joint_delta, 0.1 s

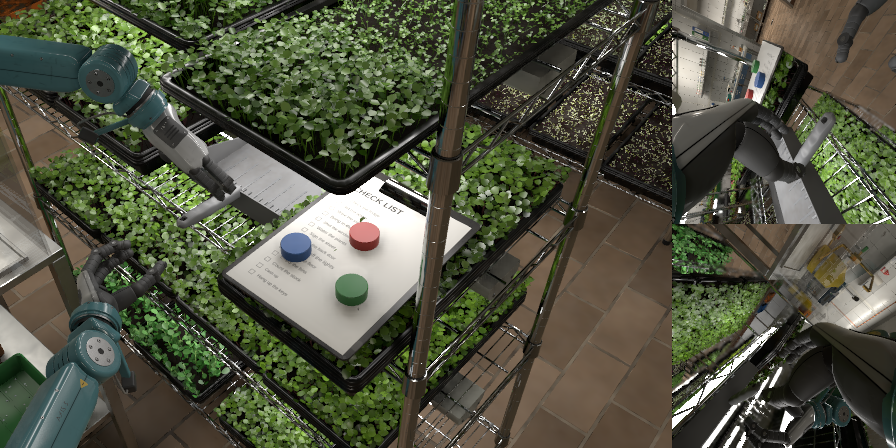R joints 53 -21 -97 56 12 9 -51, 339 369 48, 61 79 -8, -79 60 -10, 55, tips 15 12 124, 21 82 126, 4 82 125. L joints -33 81 30 105 89 -43 -46, 437 486 96, 28 27 -92, -70 72 0, 54, tips 15 -13 124, 21 -81 126, 4 -82 125. Torso joints 409. Camera 571 -371 812, 6 72 -69, 100 -8 0

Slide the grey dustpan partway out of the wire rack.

R501500500500500501500501t500500500i500500500m500501500 L500507486494505516497498t500498500i500503500m500503500
